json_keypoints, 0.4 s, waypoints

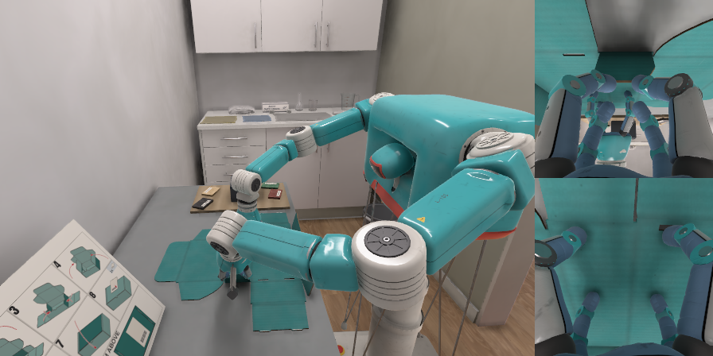R 527 -25 815, 1 1 -100, -73 68 0, 90, tips 0 -52 123, 53 0 123, 0 51 123, -48 0 124. L 548 163 876, 2 -53 -84, 70 61 -37, 28, tips 0 19 122, 19 0 122, 0 -22 123, -21 0 123. Base. Camera 476 745 1374, -2 -92 -40, -100 2 -1
{"right": {"points": [525.8, -25.8, 935.1, 566.9, -62.3, 815.1, 486.3, 12.2, 815.0], "thumb": [0.0, -51.8, 123.3], "index": [52.8, 0.0, 122.7], "middle": [0.0, 51.4, 123.1], "ring": [-47.6, 0.0, 123.6]}, "left": {"points": [545.7, 227.3, 976.9, 564.7, 177.9, 866.6, 531.1, 148.3, 884.5], "thumb": [0.0, 19.5, 122.1], "index": [19.0, 0.0, 121.8], "middle": [0.0, -22.2, 123.5], "ring": [-21.4, 0.0, 123.1]}, "base": [0.0, 0.0, 0.000]}

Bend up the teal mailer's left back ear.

{"right": {"points": [525.4, -25.2, 923.3, 565.0, -62.1, 803.0, 484.5, 11.7, 803.5], "thumb": [0.0, -51.4, 123.4], "index": [42.7, 0.0, 123.1], "middle": [0.0, 51.0, 124.0], "ring": [-51.2, 0.0, 124.6]}, "left": {"points": [547.8, 148.5, 980.0, 565.8, 135.5, 859.3, 530.1, 99.6, 868.8], "thumb": [0.0, 22.1, 123.2], "index": [17.9, 0.0, 123.1], "middle": [0.0, -22.1, 123.5], "ring": [-21.5, 0.0, 123.6]}}
